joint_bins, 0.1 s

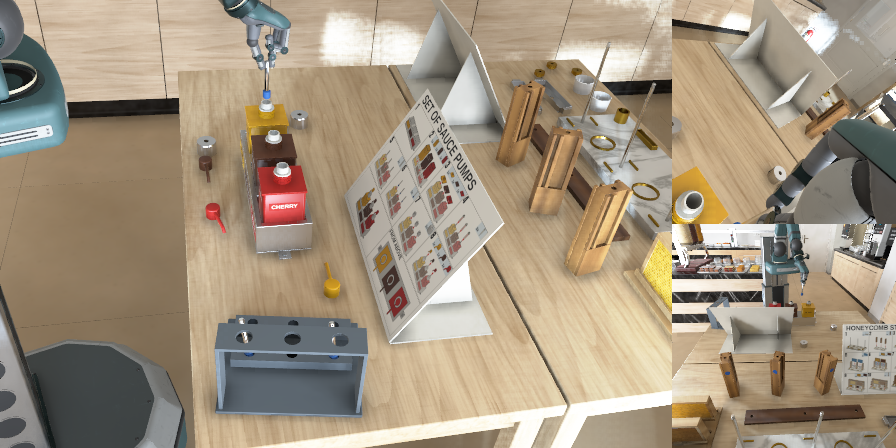R joints 2 16 127 -1 -1, 545 -2 1088, 1 -1 -100, 100 -3 1, 1, tips 15 33 124, 16 52 126, 7 45 64. Torso joints 759. Base. Camera 24 -1144 1723, 41 65 -64, 88 -48 7

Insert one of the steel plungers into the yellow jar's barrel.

124 133 127 123 127 2 128 128 128 128 128 128 128 128 128 128 128 128 128
